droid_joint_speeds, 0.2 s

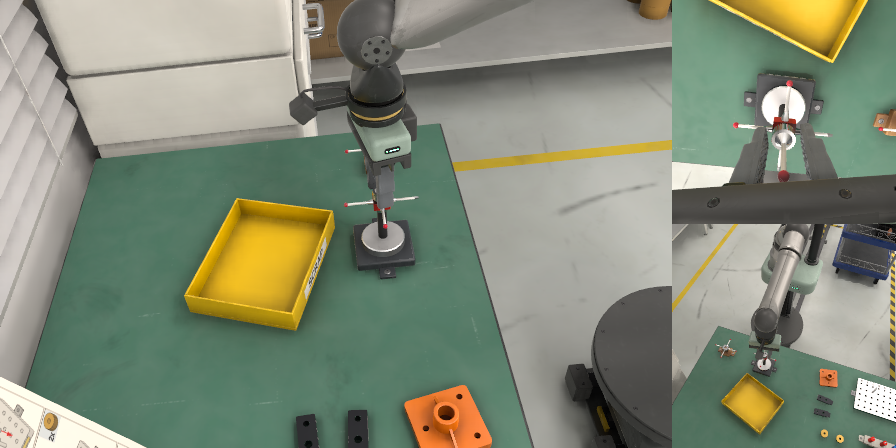R joints -25 46 -25 68 19 70 168, 668 120 113, 0 0 -100, 21 -98 0, 30. Torso joints 453. Camera 715 765 696, 2 -71 -70, -99 6 -8

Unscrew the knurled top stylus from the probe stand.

[0.00, 0.00, 0.00, 0.00, 0.01, 0.00, 0.02, 1.00, 0.000]
